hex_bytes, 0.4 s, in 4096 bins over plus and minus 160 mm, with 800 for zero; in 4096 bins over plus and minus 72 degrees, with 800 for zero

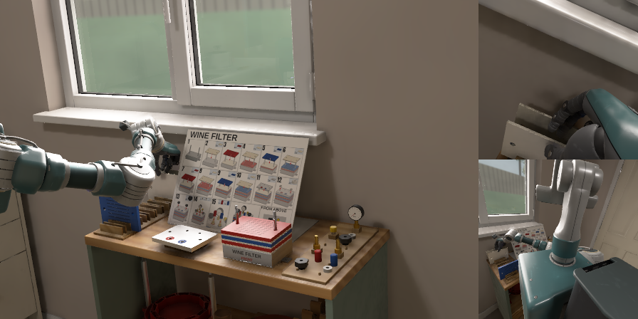R -295 573 1946, -17 95 28, 56 -14 82, 15, tips 15 32 124, 24 61 125, 7 62 125, -10 41 66, -21 39 60. Base. Camera 701, -2 27 96, 100 7 0

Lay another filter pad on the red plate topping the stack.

7CD7ED8A2800800800D79800800800800800800800800800800800800800800800800800800
